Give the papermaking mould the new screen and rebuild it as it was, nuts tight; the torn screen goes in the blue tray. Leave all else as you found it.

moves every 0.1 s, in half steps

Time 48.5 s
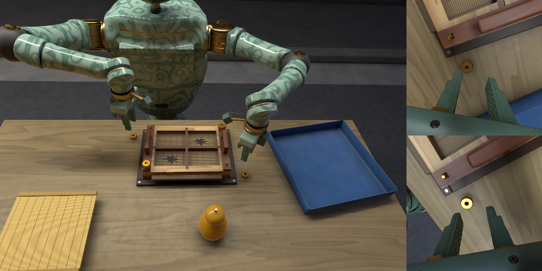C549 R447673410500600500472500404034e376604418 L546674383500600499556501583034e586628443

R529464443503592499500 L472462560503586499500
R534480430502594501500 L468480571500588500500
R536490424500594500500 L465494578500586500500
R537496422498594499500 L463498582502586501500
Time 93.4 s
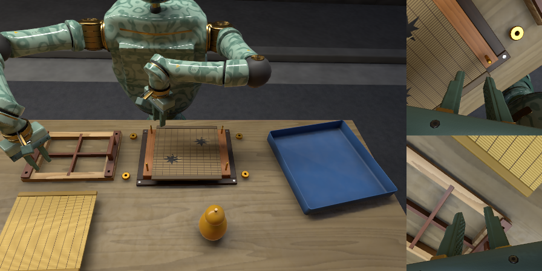C549 R387677368507600496440501420028e349618432 L471676416494600494433500574028e549619419

R539500445501446507500 L580502532505550493500
R534506449500446506500 L573508529503552493500
R529512456500448506500 L563516525502552494500
R522516464500454506500 L551522519502548494500
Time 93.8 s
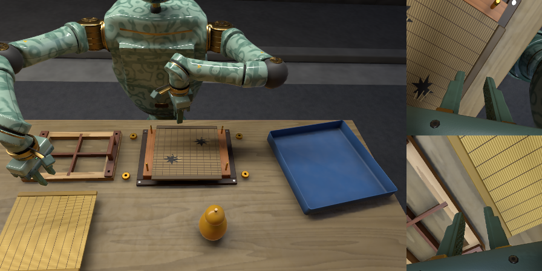C549 R397678355503600500482501402028e362621420 L490678423497600498471501596028e563624424

R515516474498462506500 L539524515502540494500
R509512484498472504500 L526520511500530494500
R504506491499484502500 L516512509500518496500
R502502496497492501500 L507504503501508498500
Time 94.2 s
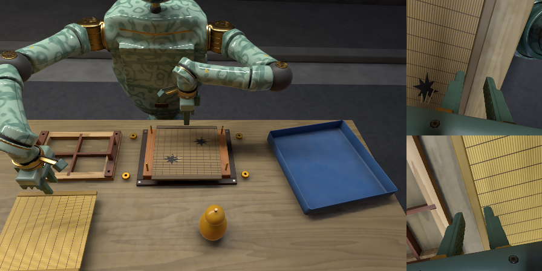C549 R399681351501600501504501400028e368624416 L496682425500600499494501600028e568628427

hold
R499500502500500500500
L499500502
hold
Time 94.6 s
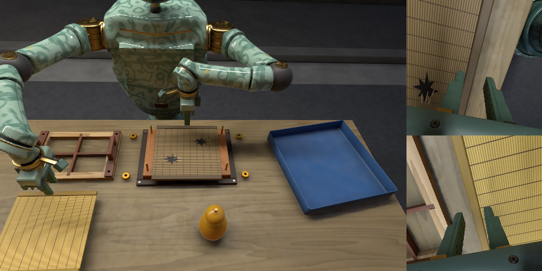C549 R399681351500600500505500400028e368624416 L496683425500600500495500600028e568628427

R500498500
hold
R502502501 L500502500
R502508501 L501506498
R504516502 L499514497
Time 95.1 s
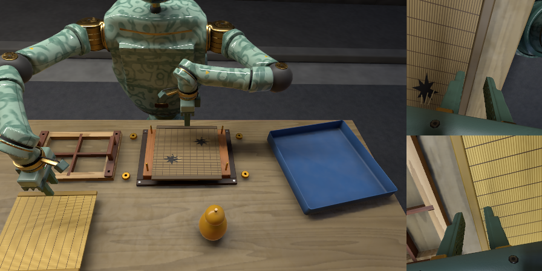C549 R400682350500600500505500400028e368624416 L496684424500600500495500600028e568629427

R506524500e503506497 L500522496
R508530501e503508497 L500526496
R506528500 L501524498
R502522501 L500518500
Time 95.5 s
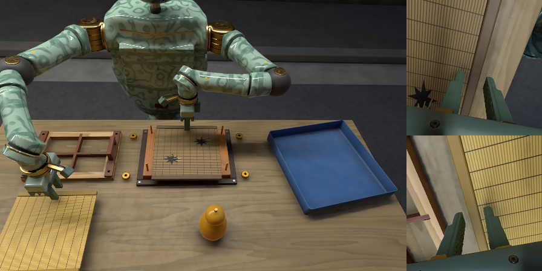C549 R401689350500600500505500400028e369626416 L496689424500600500495500600028e568633426

R499516502 L499514502
R499512502 L499510502
R499508502 L499506502
R499510502
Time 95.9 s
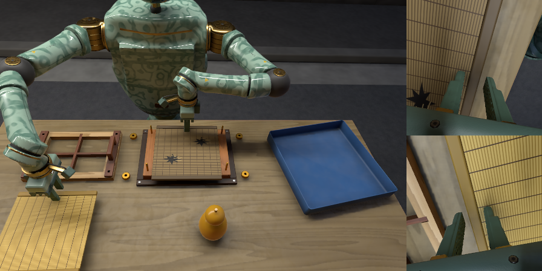C549 R401690350500600499505499400028e369628416 L496690424500600499495501600029e568635426

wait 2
R499506502
R499504502 L500502500
R499500502 L500500500
R499498502 L499498502
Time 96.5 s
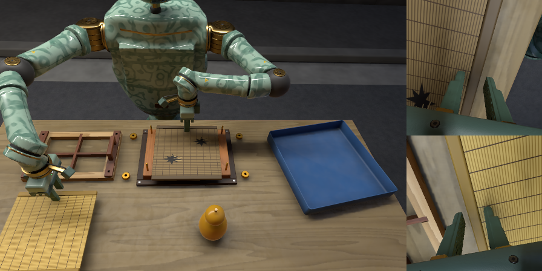C549 R401690350500600500505500400028e369628416 L496690424500600500495500600028e568635426

hold
hold
hold
R500498500500498500472 L500498500500502500472
hold
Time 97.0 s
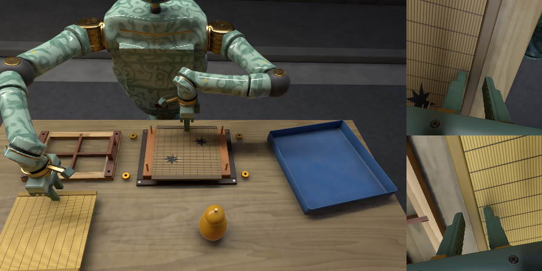C549 R401690350500600500506500400028e369627416 L496690424500600500496500600015e568634426

hold
hold
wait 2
R499496502 L501498503
R499492502 L501494503
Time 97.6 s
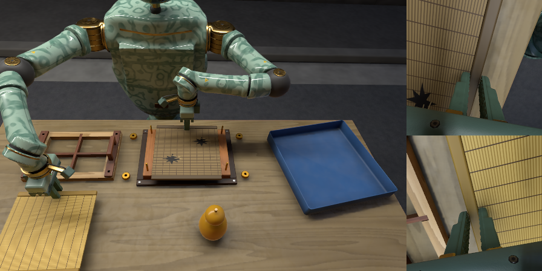C549 R401689350500600500506500400015e369627416 L496690424500600500496500600015e568634426

R500480500 L500484500
R502470501 L500474500e500488500
R501458503 L501464503
R503450503 L502456501
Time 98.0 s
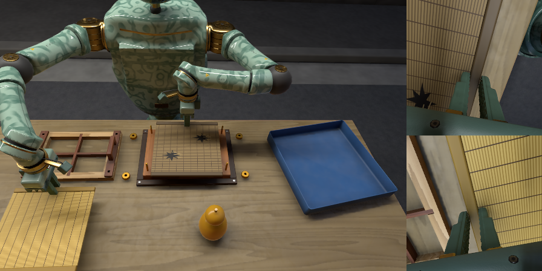C549 R401682351500600500506500400015e369625416 L496684424500600500496500600015e568631426

R511452509 L508454501
R521458518 L517458501500498500500
R534470527 L529468499500496500500
R547480537 L542476498498496499500
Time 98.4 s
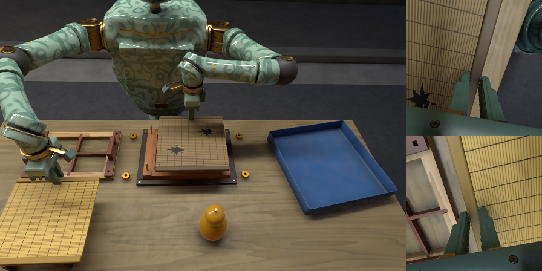C549 R407675355500600500506500400015e368620417 L501676423500600500494500600015e572624429

R562488548 L559484499498496499500
R574490557e502476505 L573490496500496500500
R581494565e511472500 L587494495500496500500
R589498568 L595496497498496499500
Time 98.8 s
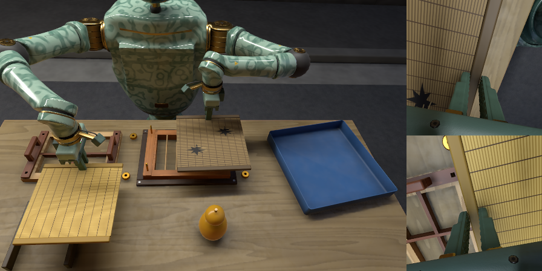C549 R420673366500600500506500400015e369615418 L515674423499600500492499600015e585625442

R591500571 L602498495498496499500
R591498571501500498500 L604498494498496499500
R591496571 L604500494499494497500
R591498571 L604500494499494497500
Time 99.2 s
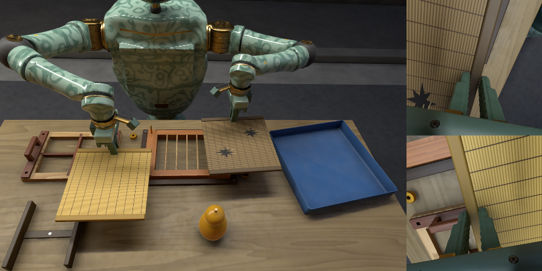C549 R440673381500600500505500400015e376610416 L538674422500600500488500599015e597629462

R590498571 L604498494
R590498571 L606498495498496499500
R590498571 L606500495498494499500
R590498571 L605498492
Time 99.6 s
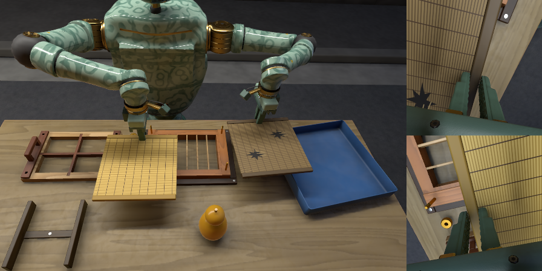C549 R460673397500600500505500400015e390606413 L561674421499600500485500599015e602631479

R590498571 L603498492499496497500
R588498570 L603498494499494497500
R587498567 L604498494498494499500
R583498566 L605500492498496499500
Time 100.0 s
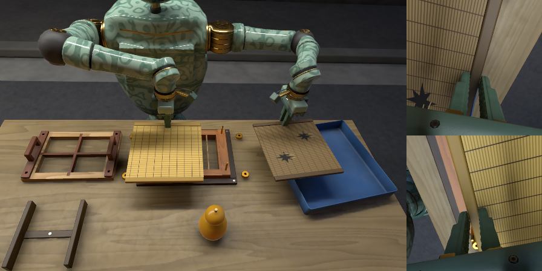C549 R482673414500600500505500400015e408602413 L587673419499600500481500598015e603632488

R573502559 L603500492499496497500
R561506550 L601500493499494497500
R545512537 L594500494
R531520524 L583502494499498497500
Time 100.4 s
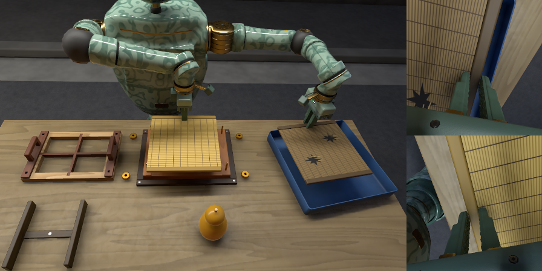C549 R494676424500600500505500400015e423602416 L609674418499600500479499598015e603632489

R516530513 L566506493499498497500
R508536508 L551512493
R503536503 L533516494
R500534500e505510498 L519520497
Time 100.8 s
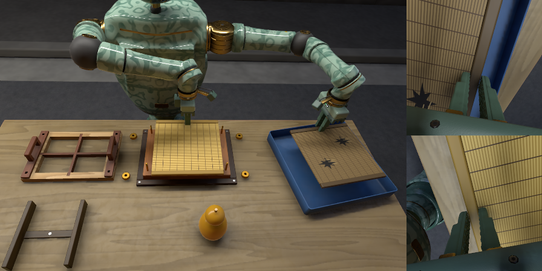C549 R496684425500600500505500400015e427606415 L619677417500600501478499598015e603632487

R498526499e505510498 L510522498
R497518501498502499500e505510498 L503520499498500499500
R499512502e501506498 L500514500
R500506500e499506497 L497508501
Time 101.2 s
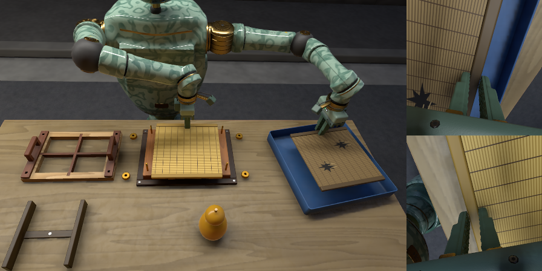C549 R496688425501600500505500400015e428608415 L620681417500600500478500598015e603633487

hold
L500500500
hold
hold
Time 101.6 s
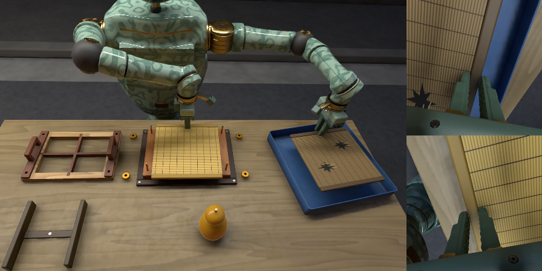C549 R496688425500600500505500400015e427609414 L620682417500600500478500597015e603632487

R496500500500498504500 L499502502
R494502500501498509500 L497508501
R496504500 L499518502
R498504499498500504500 L500526500
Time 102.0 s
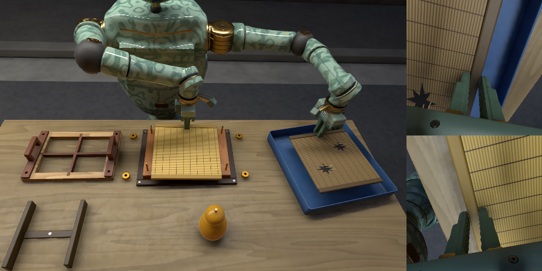C549 R495689425496600500505501400015e429609415 L620685417500600500478500598015e603633487

R500504500 L500532500
R501502503 L498534499
R503500503 L498532499
L500528500
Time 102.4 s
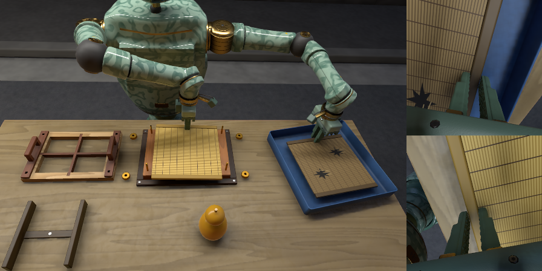C549 R496689425496600500505500400015e430609415 L620692417500600500478500598015e603634487

R501502503501500498500 L499522502
R501504503502500496500 L499518502
R499506502502500496500 L499512502
R497506501502500496500 L500508500
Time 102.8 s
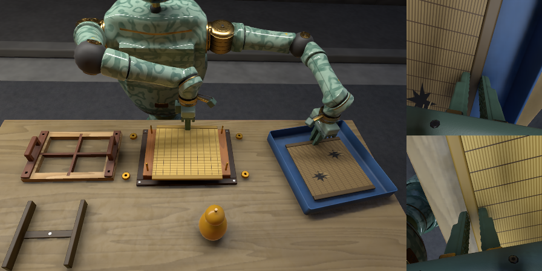C549 R496690425499600500505500400015e429610415 L620696417501600500478500598015e603634487

L500508500
R498500499
hold
R500498500
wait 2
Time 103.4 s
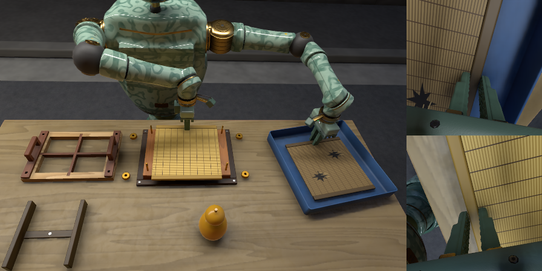C549 R495690425500600500505500400015e428610414 L620696417501600500478500598015e603634487

hold
hold
R501500498500500500500
hold
R501500498
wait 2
R500500500502500501510 L500510500499500502510
R500500500502500501508 L500508500499500502508
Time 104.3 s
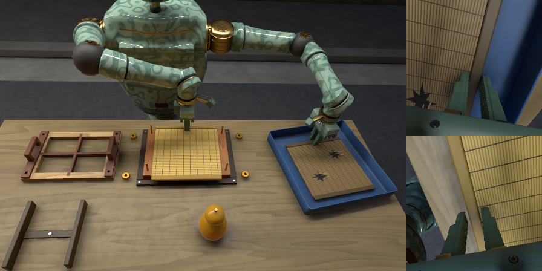C549 R495690425500600501505501400025e428611414 L620696417501600500478500598023e603634487

hold
hold
L499506502
L499504502
L499500502
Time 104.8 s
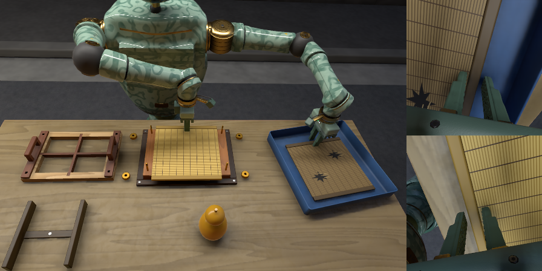C549 R495690425500600501505501400023e428611414 L620696417500600500478501598023e603634487

L499492502
R500496500 L497478501
R499492502 L491462501500498500500
R499482502 L477450499500494500500
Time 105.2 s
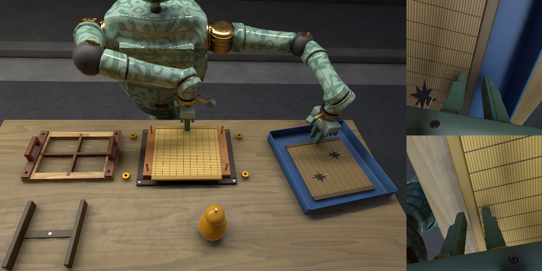C549 R496690424500600501505501400023e428610414 L619692417500600500477500597023e603634488

R497472501 L457444499499490502500
R489466500501502498500 L436444497501486503500
R479462498499506497500 L417450495501482503500
R464464493499512497500 L403462494500480504500
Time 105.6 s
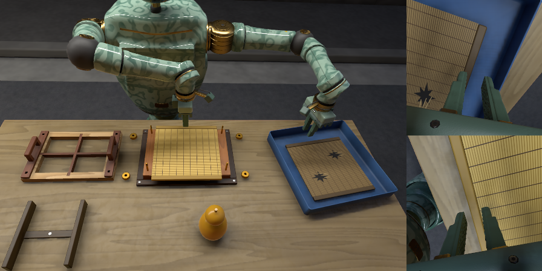C549 R494684424500600501504501400023e424606415 L609682416500600499469500595023e603632488

R450470490501518498500 L396474495500480504500
R437478489501520498500 L392486493500480504500
R427486487501522498500 L390494493500480504500
R421492486501526498500e423476507 L388498494500480504526
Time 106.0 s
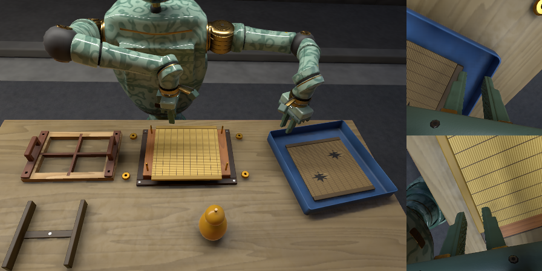C549 R480678422503600500488501401023e410600414 L583677414498600498453501588023e603632484

R417496485498526499500 L388498492499480502500e496496457
R417496485498526499526 L388498492499478502500e493488449
R419498485501526498500 L388498494500478504500e489490443
R418500483501524498500 L389500494500480504500
